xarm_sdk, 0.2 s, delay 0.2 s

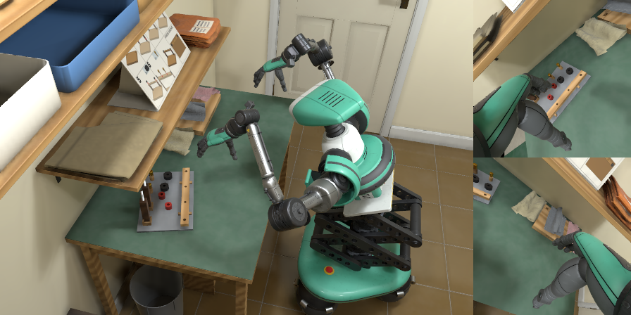R 460 -101 282, 0 0 -100, 100 0 0, 96, tips 15 -12 123, 21 106 124, 4 106 125, -13 107 122, -28 104 102. L 548 291 234, 0 0 -100, -100 0 0, 96, tips 15 12 123, 21 -106 124, 4 -106 125, -13 -107 122, -28 -104 102. Base. Camera 156 1396 1286, 21 -71 -67, -96 -29 0
right.set_servo_cartesian([459.9, -100.6, 281.9, -179.9, -0.1, 90.0])
right.set_gripper_position(850)
right.move_thumb(14.9, -12.0, 123.1)
right.move_index(21.1, 105.6, 124.2)
right.move_middle(3.9, 106.3, 125.3)
right.move_ring(-12.6, 106.7, 121.6)
right.move_little(-28.1, 104.3, 102.2)
left.set_servo_cartesian([548.3, 291.1, 233.5, 179.9, 0.1, -90.0])
left.set_gripper_position(850)
left.move_thumb(15.1, 12.0, 123.1)
left.move_index(21.1, -105.7, 124.2)
left.move_middle(4.0, -106.2, 125.3)
left.move_ring(-12.5, -106.9, 121.5)
left.move_little(-28.1, -104.4, 102.2)
base.move(0.0, 0.0, 0.0)

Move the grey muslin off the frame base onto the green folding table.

right.set_servo_cartesian([459.4, -99.3, 282.3, -180.0, 0.0, 90.0])
left.set_servo_cartesian([547.9, 292.3, 233.6, 179.9, 0.0, -90.0])
base.move(14.6, -73.4, 1.9)
